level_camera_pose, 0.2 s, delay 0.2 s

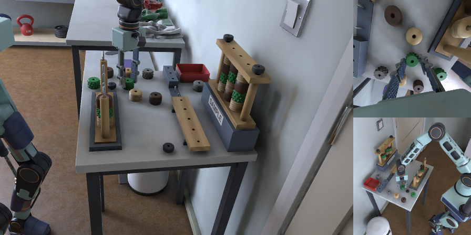R -116 498 935, 0 100 0, -65 0 -76, 41. Camera 541, 6 57 82, 99 -11 0
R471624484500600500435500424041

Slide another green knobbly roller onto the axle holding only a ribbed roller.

R470604479500600500427500432030
